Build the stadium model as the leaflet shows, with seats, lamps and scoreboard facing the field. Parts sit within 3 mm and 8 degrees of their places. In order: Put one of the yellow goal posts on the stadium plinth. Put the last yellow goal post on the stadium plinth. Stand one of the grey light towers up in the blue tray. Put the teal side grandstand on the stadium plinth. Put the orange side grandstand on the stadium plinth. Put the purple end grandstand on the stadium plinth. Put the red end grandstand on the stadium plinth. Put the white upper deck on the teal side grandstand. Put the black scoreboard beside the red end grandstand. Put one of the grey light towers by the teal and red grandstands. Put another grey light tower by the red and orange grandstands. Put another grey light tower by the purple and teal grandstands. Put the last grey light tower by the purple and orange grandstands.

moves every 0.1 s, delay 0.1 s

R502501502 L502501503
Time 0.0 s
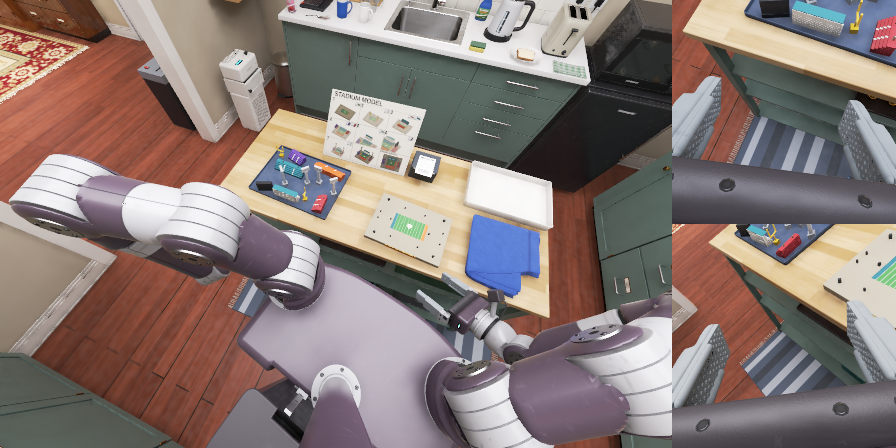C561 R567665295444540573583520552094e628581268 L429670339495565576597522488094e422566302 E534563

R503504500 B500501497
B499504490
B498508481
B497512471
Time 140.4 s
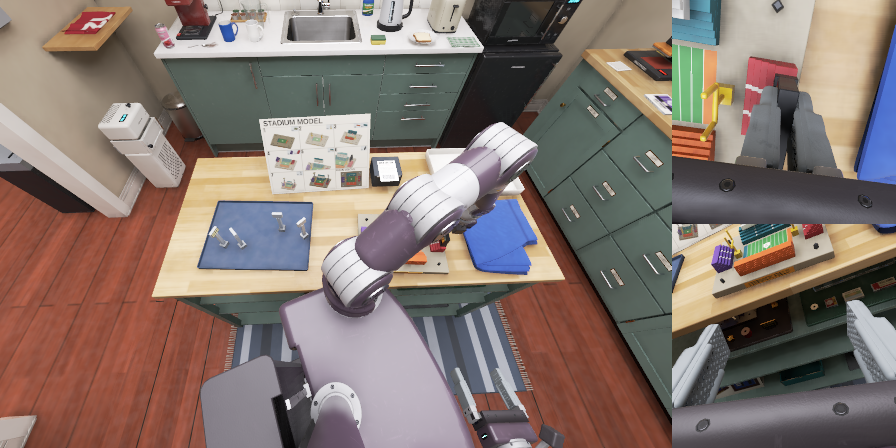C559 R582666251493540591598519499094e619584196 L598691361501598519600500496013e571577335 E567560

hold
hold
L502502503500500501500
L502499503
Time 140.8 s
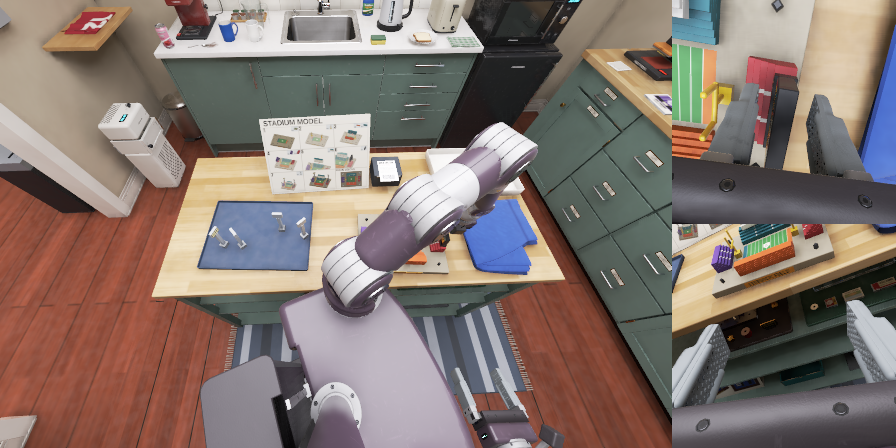C559 R582666251493540591598519499094e619584196 L598691361501598519600499496040e571577335 E567560

L502487502
L499475502500499500500
L484472502501494500500
L467477502502488500503
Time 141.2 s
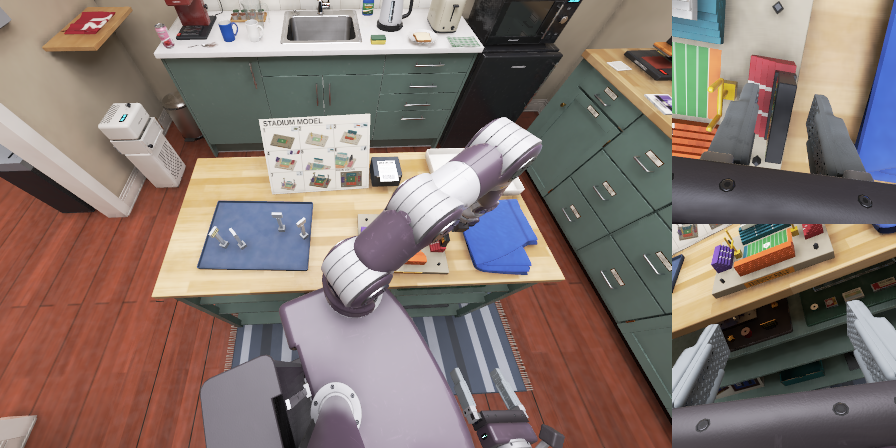C559 R582666251493540591598520499094e619584196 L597686361501598519600500496040e569572333 E567560

L454487502502483500500
L447496502502480501500
L443500502502479502500
L443501502502479502503
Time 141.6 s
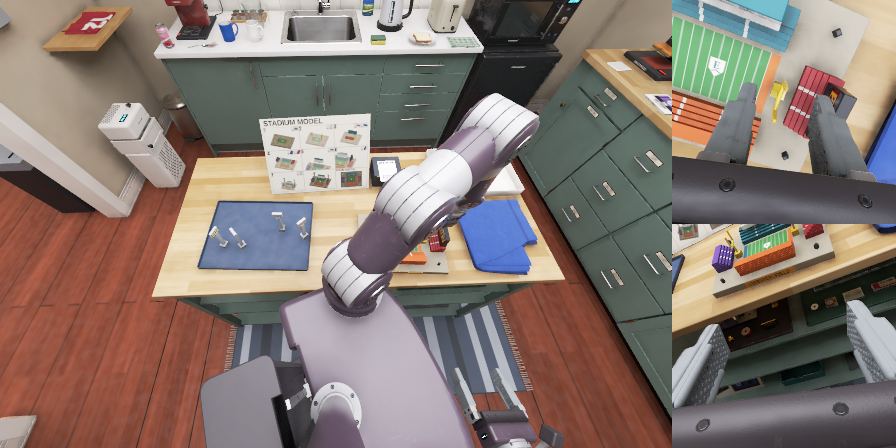C559 R582666251493540591598519499094e619584196 L580679361497597522598499518043e560563333 E567560

L442501501502478502500
L442500501502478502500
L442500501503479502500
L442501500503479503503
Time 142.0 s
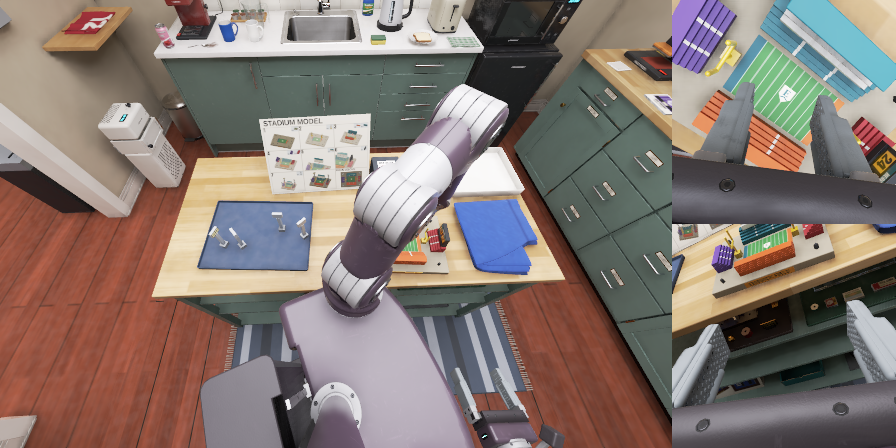C559 R582666251493540591598520499094e619584196 L555678361489597523588499547046e548560334 E567560

L442501500502478503500
L443500501502478503500
L443500501502479504500
L442500500501479504503
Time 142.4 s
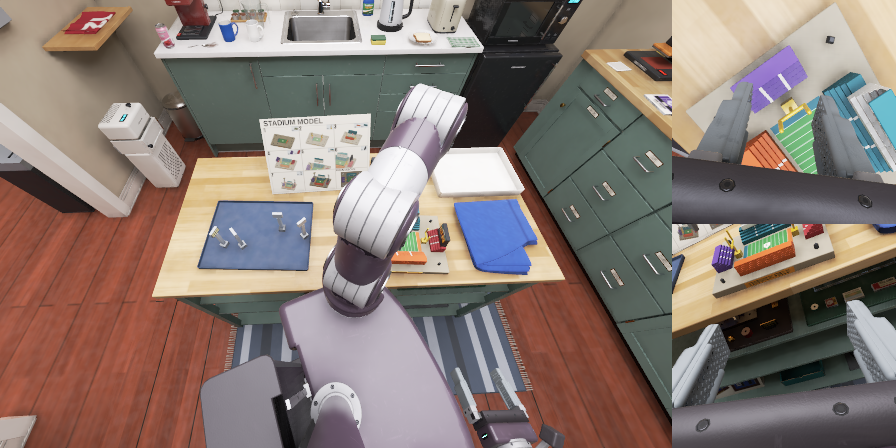C559 R582666251493540591598520499094e619584196 L530678360480595521569499572049e534559334 E567560

L442500499501479504500
L442500500501478504500
L443500500501478504500
L443499500501479504503
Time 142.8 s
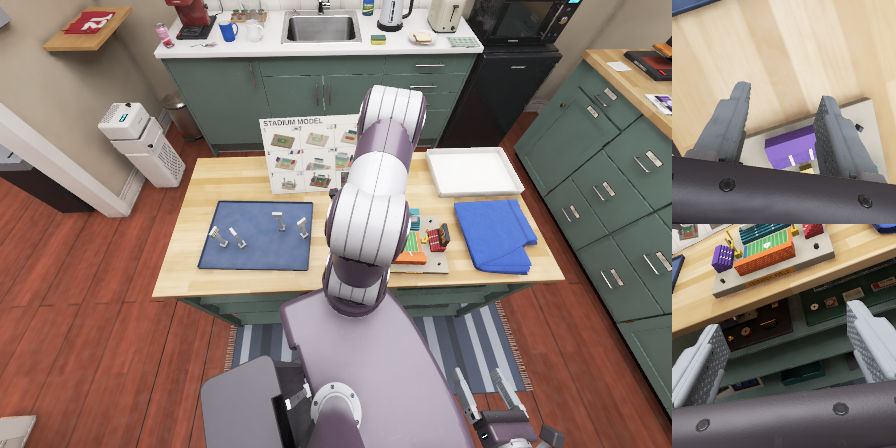C559 R582666251493540591598520499094e619584196 L505678359470594515545500589052e520560335 E567560

L443499500501479504500
L442499500501479504500
L442500500500479505500
L442499499500478505503
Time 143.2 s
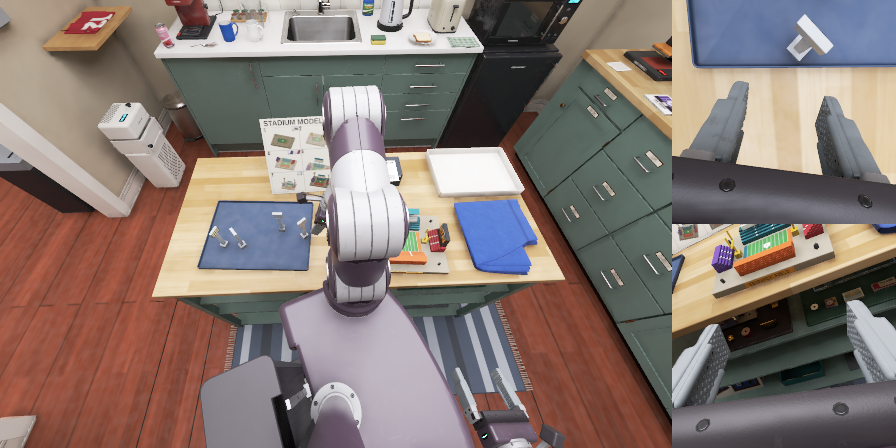C559 R582666251493540591598520499094e620584196 L481677358463593506516500599055e506560337 E567560

L442499499500478505500
L443499500500479504500
L443499499499479504500
L442499499499479505504
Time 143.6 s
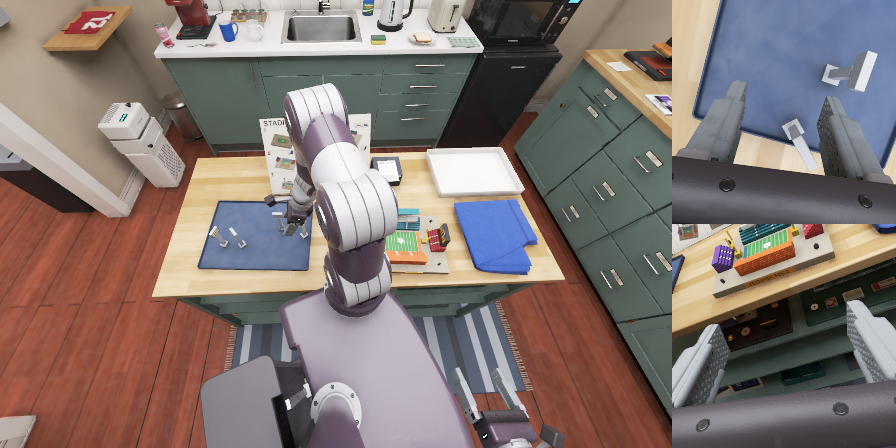C559 R583666251493540591598520499094e620584196 L457676356459591494485500599058e492562340 E567560

L442500499499479505500
L442500499499479504500
L444499499498479504500
L446499499498480504500
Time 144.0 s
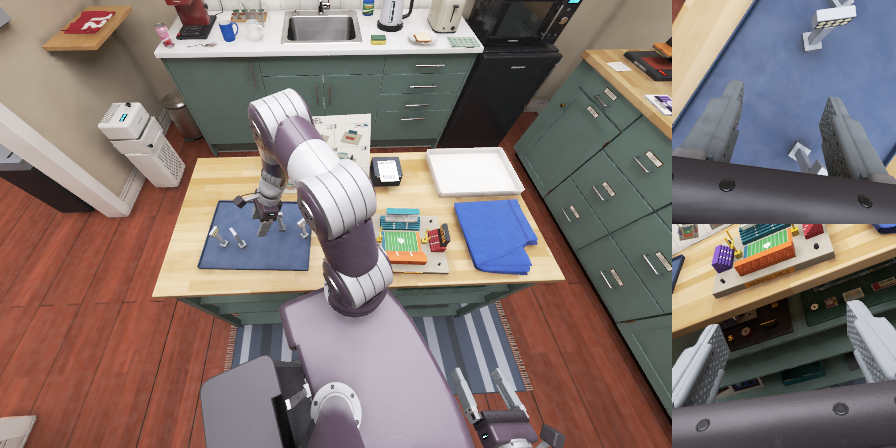C559 R583666251493540591598520499094e620583196 L433676355459589480456500590062e478567342 E567560

L453500499498483503500
L462501500499487503503
L478501501499492502500
hold
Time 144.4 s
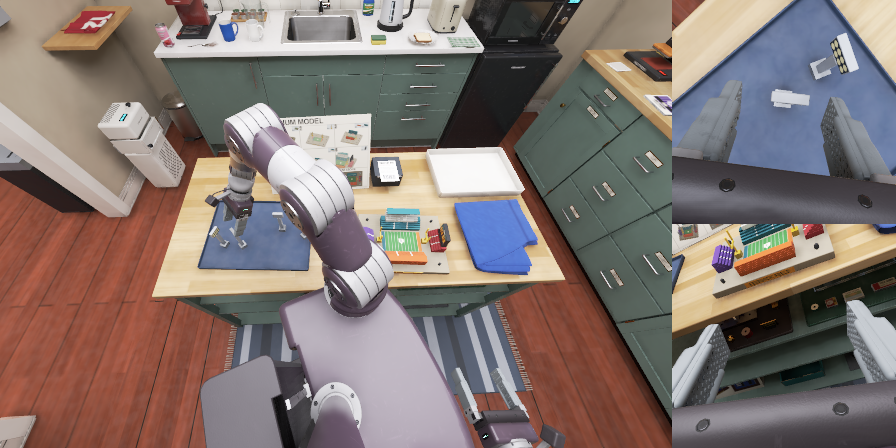C559 R583666251493540591598519499094e620583196 L414675353463587468435500576065e467575343 E567560

hold
hold
hold
hold
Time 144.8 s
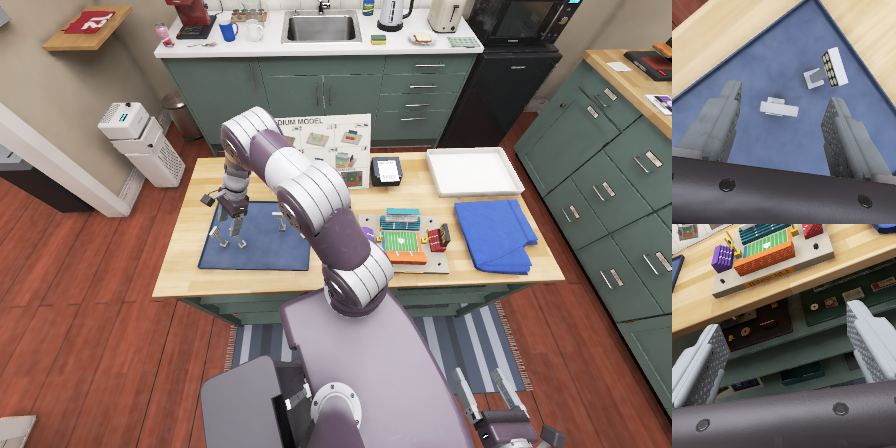C559 R583666251493540591598520499094e620583196 L412675353463587467433500574065e466576344 E567560

hold
hold
L499501501
L498501501
hold
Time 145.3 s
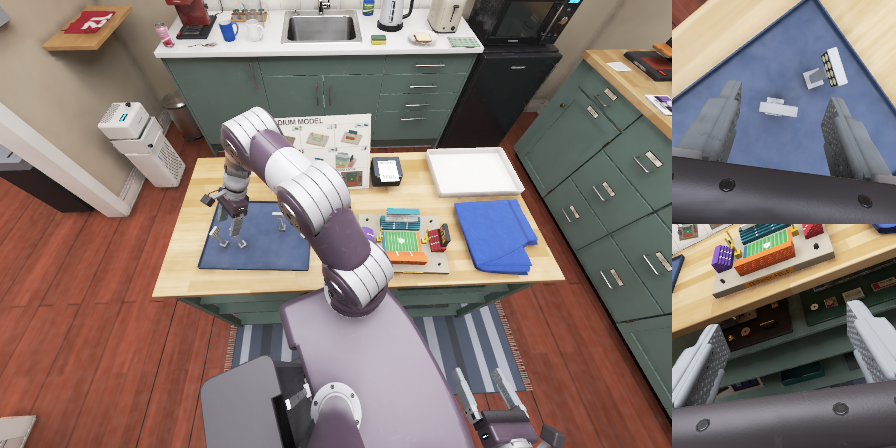C559 R583666251493540591598519499094e620583196 L411675353463587467433500574065e466576343 E567560

hold
hold
L501515501
L502528500501500501500
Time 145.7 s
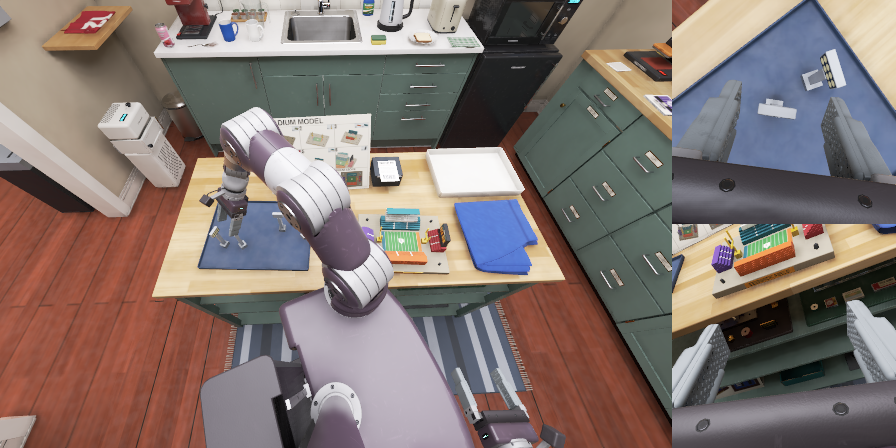C559 R583666251493540591598519499094e620583196 L411675353463587467433500574065e466576343 E567560

L502531500
L501524501
L500514502500500500500
L500506502500500500460
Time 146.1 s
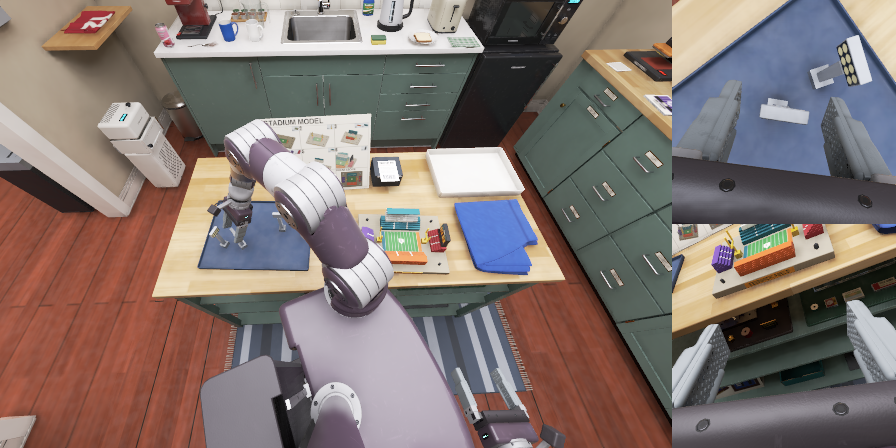C559 R583666251493540591598519499094e620583196 L412686353463587467433499574065e464583345 E567560

L501502502500500500460
L500501502500500500460
L500502502500500500465
L500500501
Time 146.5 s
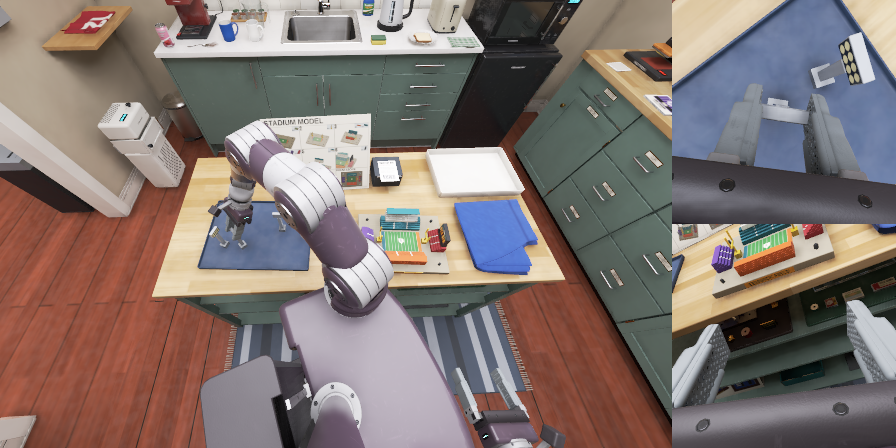C559 R583666251493540591598519499094e620583196 L411686353463587467433499574035e464584345 E567560

L500488502
L500474502
L500460502
L501452501499500500500
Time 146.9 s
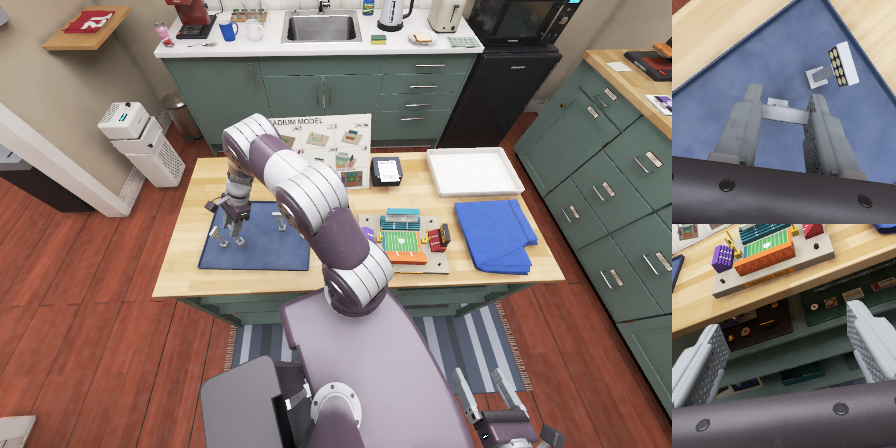C559 R583666251493540591598519499094e620583196 L412679353462587468433499574035e465579344 E567560

L504448502499502500500
L511450503499505500500
L526464507499513499500
L542481510499521499500
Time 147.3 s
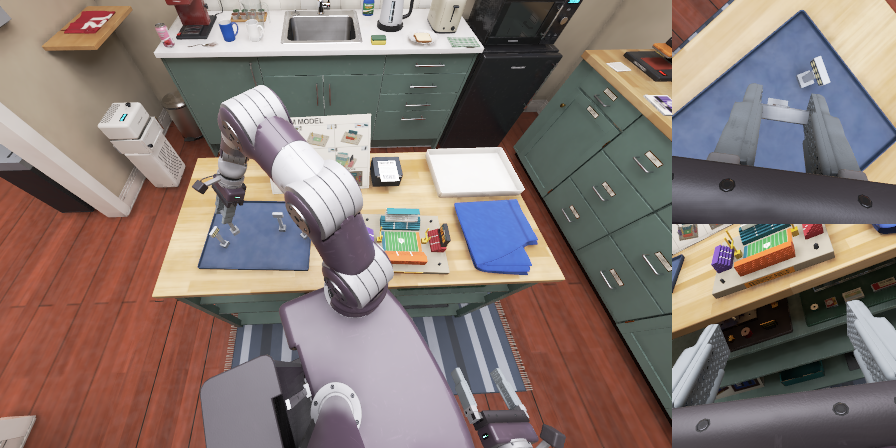C559 R583666251493540591598519499094e620584196 L415657354460587470438498578035e472563339 E567560

L552493512499526500500
L556499512499528499500
L557502511499528499500
L556503512499528499500
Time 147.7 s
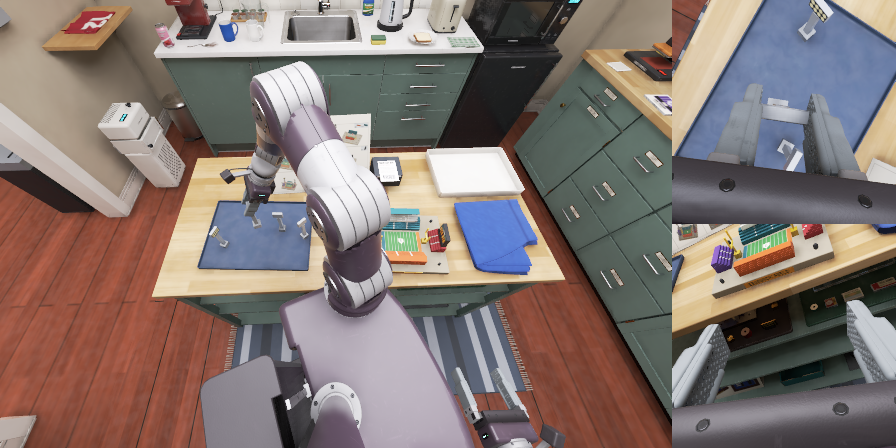C559 R583666251493540591598519499094e620583196 L436654357451586486471499596035e486553334 E567560

L556503512500528498500
L557503512500529498500
L558503512499529499500
L558504513499528499500e524488475
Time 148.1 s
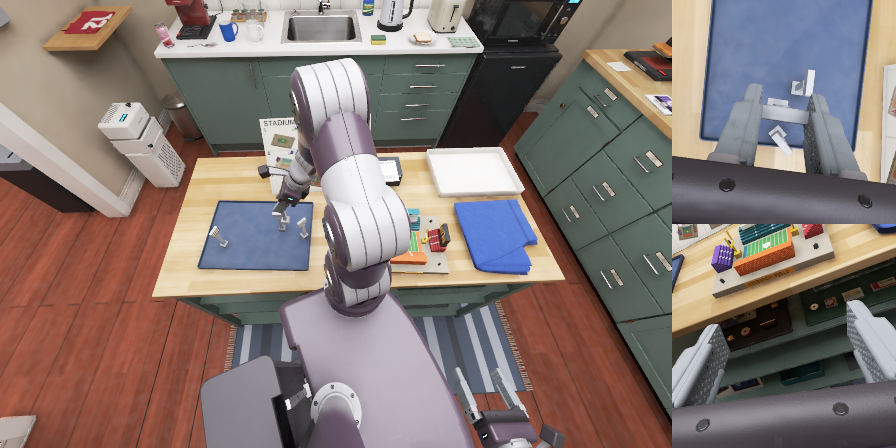C559 R583666251493540591598519499094e620583196 L460653362449586507512499599035e500548328 E567560

L558503513499528499500
L558503513499529498500
L558503512499529498500
L559503512500529499500
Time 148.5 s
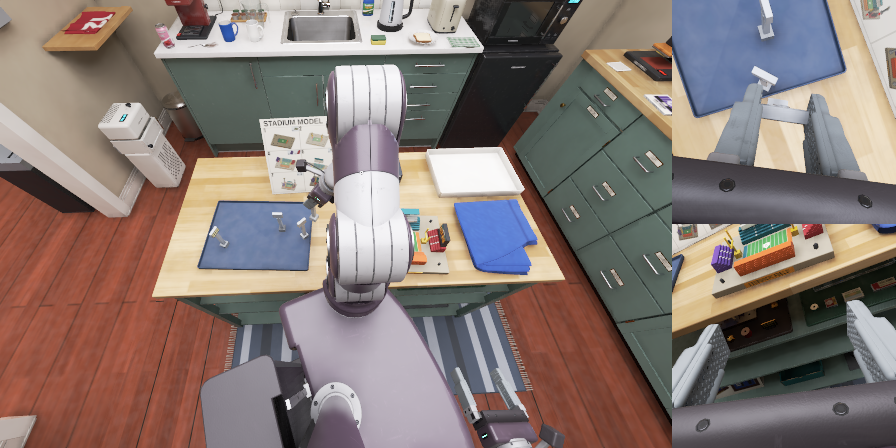C559 R582666251493540591598519499094e620584196 L484654366456586526551500586035e510546323 E567560

L559502512500529499500
L560502512499529499500
L560503512499529499500
L560503512500529499500
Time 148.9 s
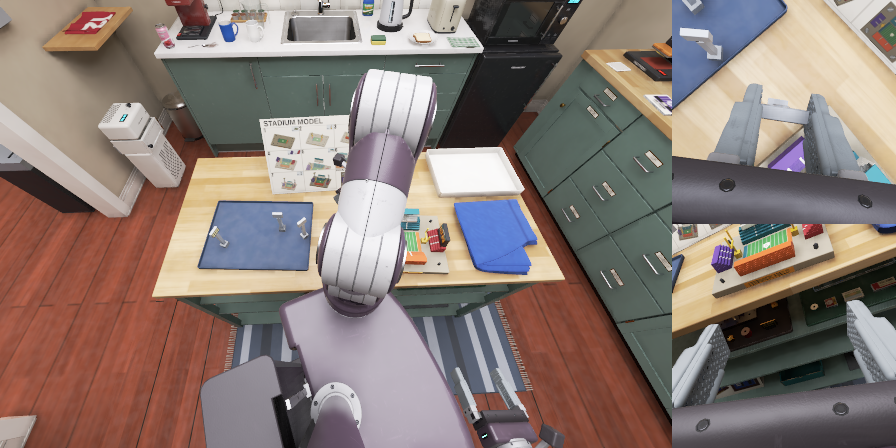C559 R582666251493540591598519499094e620584197 L509654370470586541581501559035e518546319 E567560

L561502512500529499500
L561501511499529499500
L562501510499529499500
L562502510500529499500
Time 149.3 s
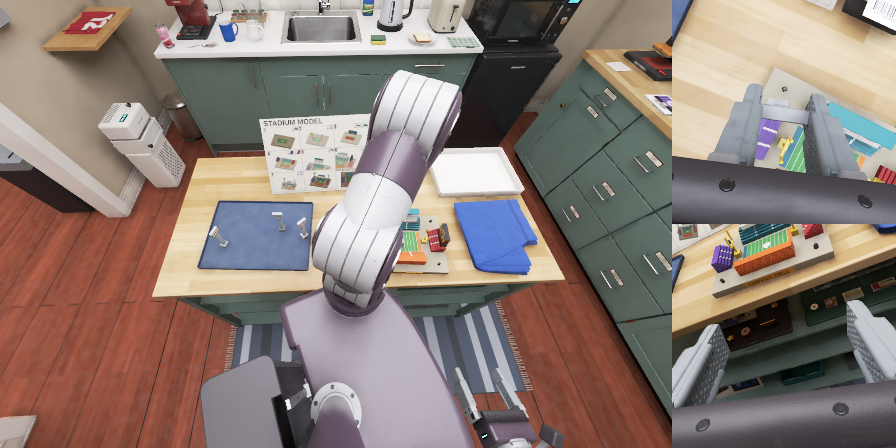C559 R582666251493540591598519499094e619584197 L533654374488586549598501521035e524547319 E567560

L562501510500529498500
L562501510499529498500
L562501509499529499500
L562501508500529499500
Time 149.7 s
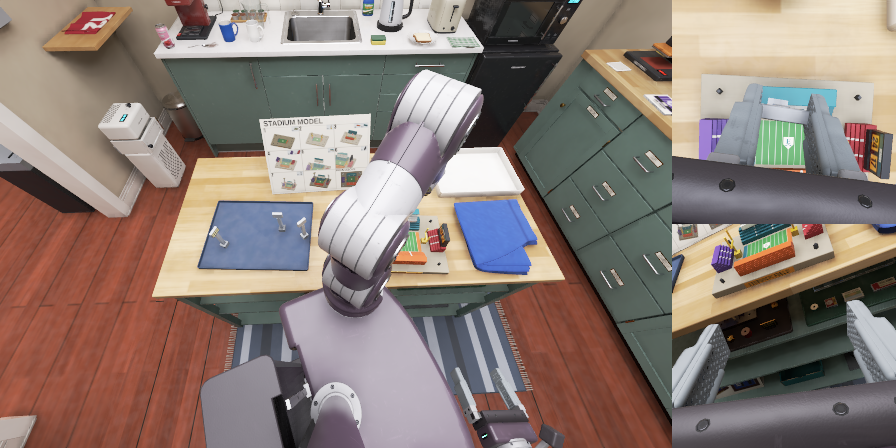C559 R582666251493540591598519499094e619584196 L559654377509587549598500481035e532549322 E567560

L562500508500529499500
L561501508500529499500
L559508507500528499500
L553517507500525499500
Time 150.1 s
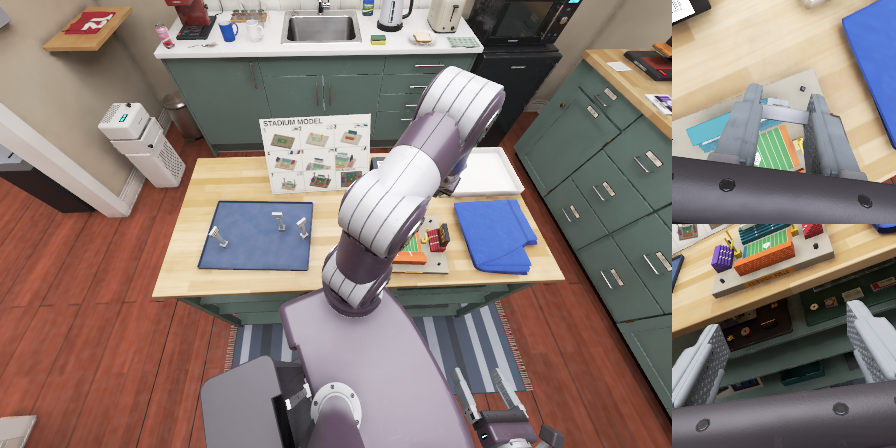C559 R582666251493540591598519499094e619584196 L583655379528587541582501443035e541551328 E567560

L536532506500516499500
L518543504500508499500
L507543502
L503535502
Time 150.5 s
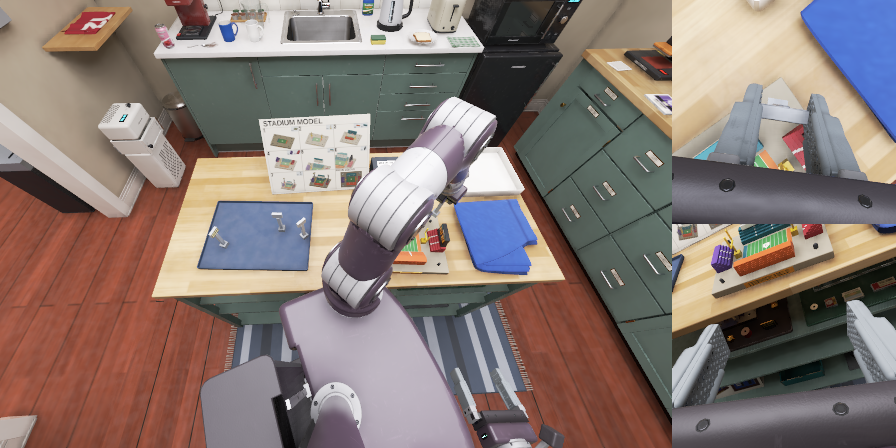C559 R582666251493540591598519499094e619584196 L595670380536587534569500428035e547565333 E567560

L502521502
L502509502
hold
hold
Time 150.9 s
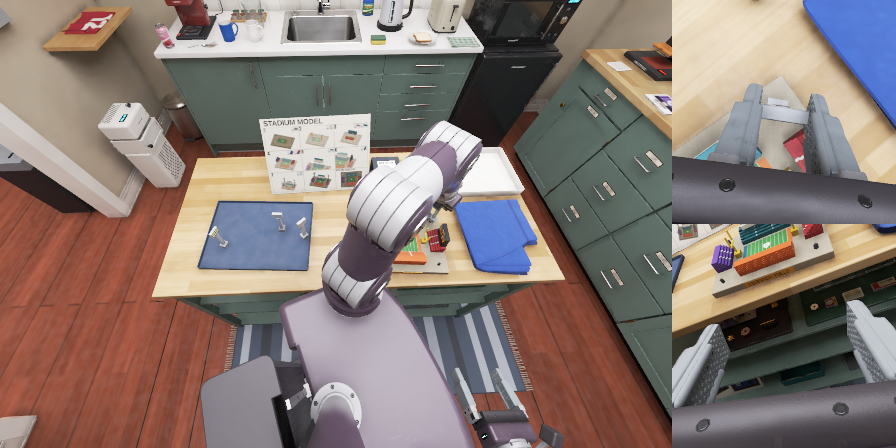C559 R582666251493540591598519499094e619584196 L595677380536586535569500428035e547574333 E567560

hold
hold
L503501504
hold
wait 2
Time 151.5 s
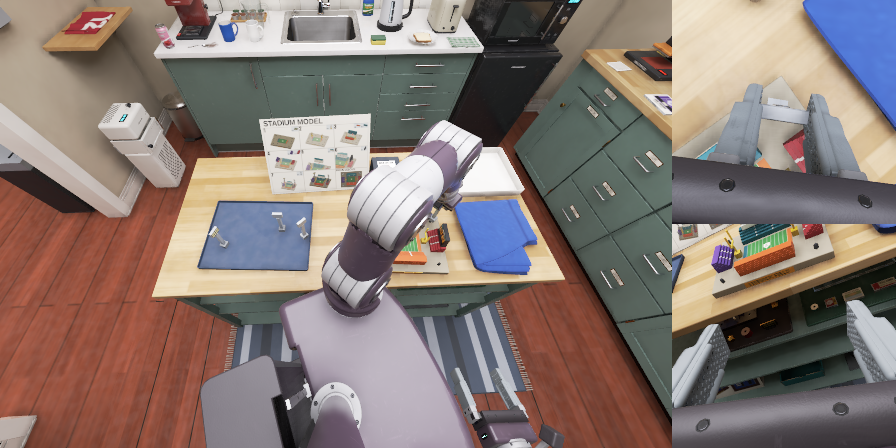C559 R582666251493540591598519499094e619584196 L596677380536586535569500428035e548574333 E567560

hold
L503502503
L504502504500500501500
L503503504
L502505504
L502506503
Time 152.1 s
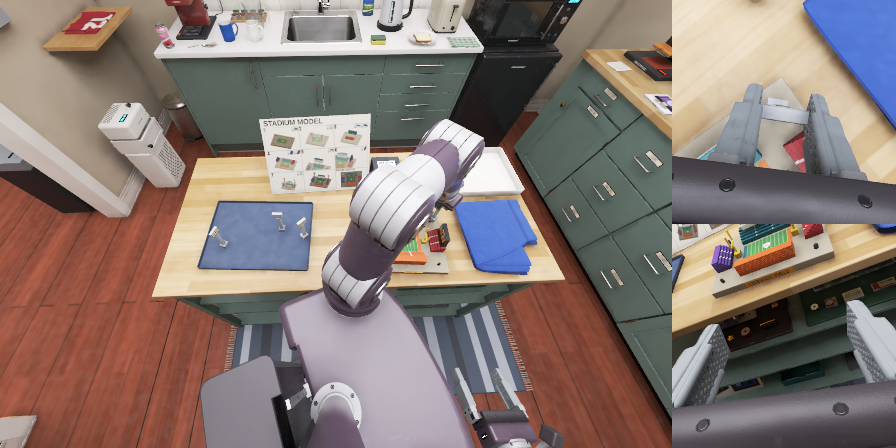C559 R582666251493540591598519499094e619584196 L596677380536587535569501428035e548575334 E567560

L502506502
L502506502
L502507503
L502507503
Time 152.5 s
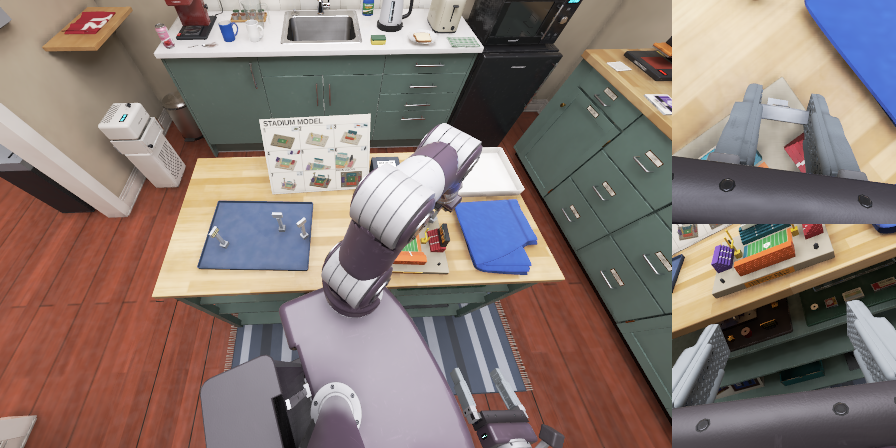C559 R582666251493540591598519499094e619584196 L596679381536587535569501428035e549577334 E567560

L503507503
L503506503
L502506503
L502505503
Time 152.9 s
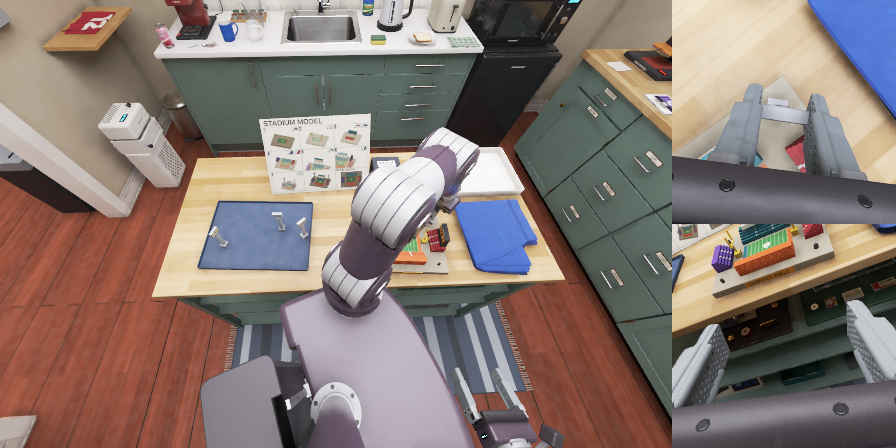C559 R582666251493540591598519499094e619584196 L596682381535587535569501428035e549579334 E567560

hold
hold
hold
L502502503
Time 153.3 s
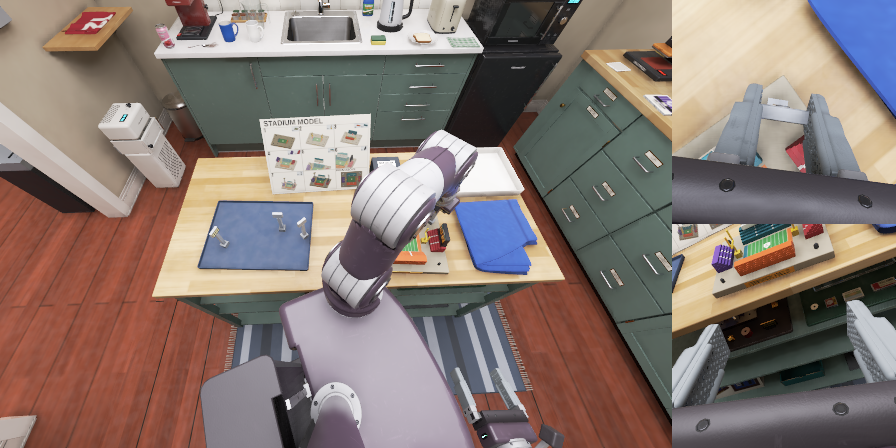C559 R582666251493540591598519499094e620584197 L596682381536587535569501428035e549580334 E567560

hold
hold
hold
L502502503500500500527
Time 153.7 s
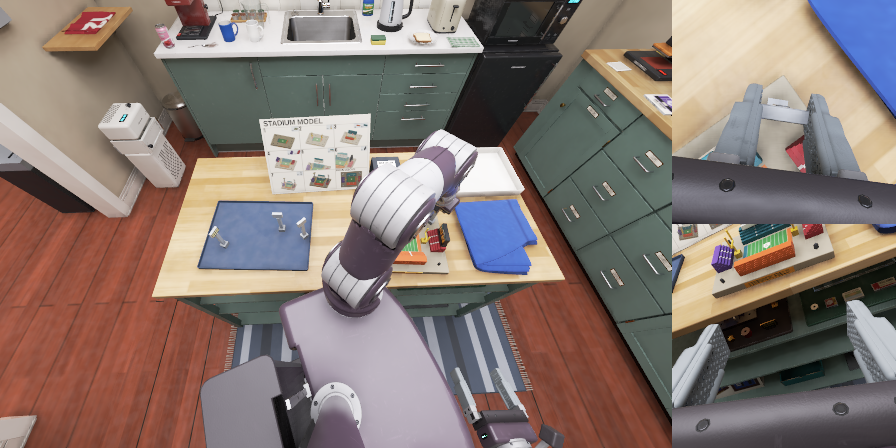C559 R582666251493540591598519499094e619584196 L596682381536587535569501428035e548580334 E567560

hold
hold
hold
L501497502
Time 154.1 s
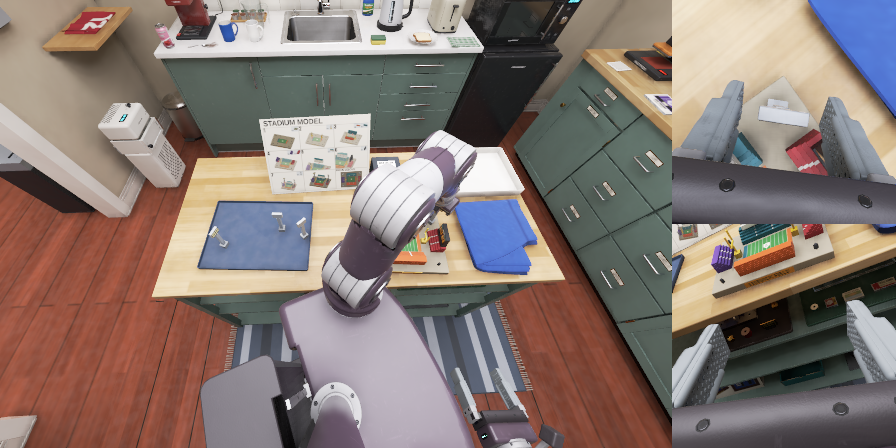C559 R582666251493540591598519499094e619584196 L596682381536587535569501428062e548580334 E567560

L500486502499502501500
L495480501498506502500
L482487498496515505500
L470496496495523507500
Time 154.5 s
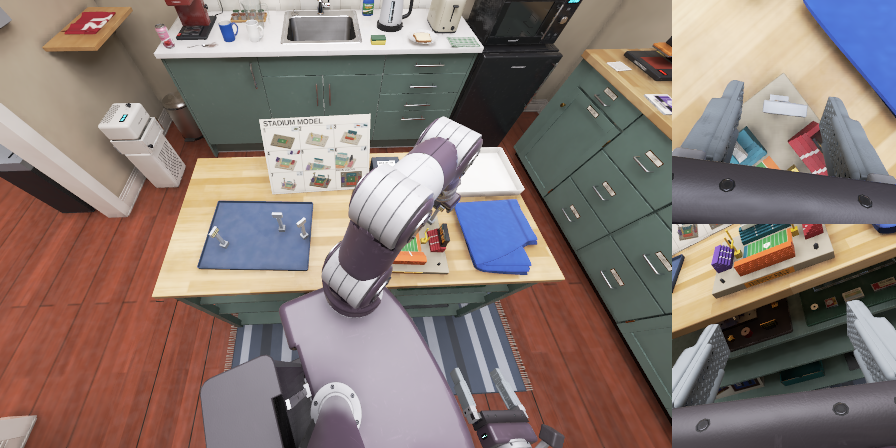C559 R582666251493540591598520499094e619584196 L594676380536588531564501423062e547574335 E567560

L463501495494527508500
L461503494495528509497
L461503494496528509500
L461503494497528510500
